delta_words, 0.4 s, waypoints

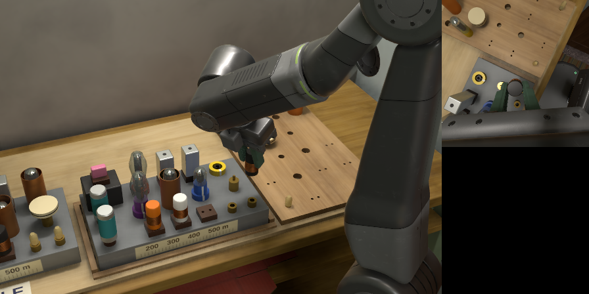R 64 624 824, 22 94 28, 79 0 -61, 24. Base. Camera 1575, 1 59 81, 100 -1 0

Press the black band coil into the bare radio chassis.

R left 76 down 9 near 54 tipnear 1 close 24 B500500500
